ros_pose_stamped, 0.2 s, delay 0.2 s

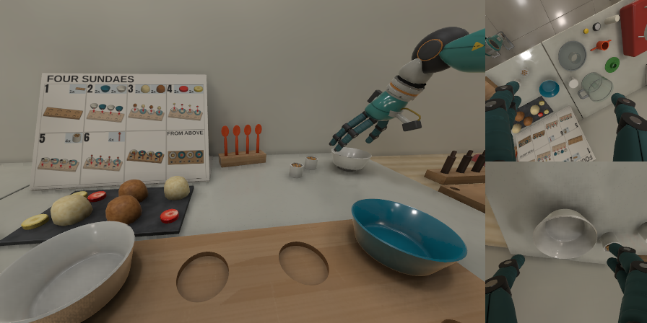R 643 -388 87, 49 12 -87, -26 97 -1, 120, tips 0 -69 146, 12 68 146, -12 68 146. L 267 496 349, 21 16 -97, 48 85 24, 126, tips 0 75 145, 12 -74 147, -12 -74 147. Base. Head -7 22. Camera 200 -11 221, 92 -11 -37, -12 -99 0
right_pose: {position: {x: 0.6428, y: -0.3884, z: 0.0873}, orientation: {x: -0.127, y: 0.957, z: 0.030, w: 0.258}}
right_gripper: {position: 0.1203}
right_thumb: {thumb_x: 0.0000, thumb_y: -0.0694, thumb_z: 0.1456}
right_index: {index_x: 0.0115, index_y: 0.0681, index_z: 0.1465}
right_middle: {middle_x: -0.0115, middle_y: 0.0679, middle_z: 0.1464}
left_pose: {position: {x: 0.2673, y: 0.4962, z: 0.3495}, orientation: {x: 0.258, y: 0.957, z: 0.104, w: 0.082}}
left_gripper: {position: 0.1261}
left_thumb: {thumb_x: 0.0000, thumb_y: 0.0751, thumb_z: 0.1454}
left_index: {index_x: 0.0115, index_y: -0.0741, index_z: 0.1465}
left_middle: {middle_x: -0.0115, middle_y: -0.0741, middle_z: 0.1465}
base: {forward: 0.0000, left: 0.0000, turn_left: 0.000}
head: {pan: -0.120, tilt: 0.384}

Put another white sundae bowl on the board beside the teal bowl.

right_pose: {position: {x: 0.6421, y: -0.3881, z: 0.0724}, orientation: {x: -0.125, y: 0.957, z: 0.029, w: 0.259}}
right_gripper: {position: 0.1201}
right_thumb: {thumb_x: 0.0000, thumb_y: -0.0693, thumb_z: 0.1457}
right_index: {index_x: 0.0115, index_y: 0.0680, index_z: 0.1465}
right_middle: {middle_x: -0.0115, middle_y: 0.0678, middle_z: 0.1465}
left_pose: {position: {x: 0.2673, y: 0.4963, z: 0.3491}, orientation: {x: 0.258, y: 0.957, z: 0.104, w: 0.082}}
head: {pan: -0.122, tilt: 0.384}
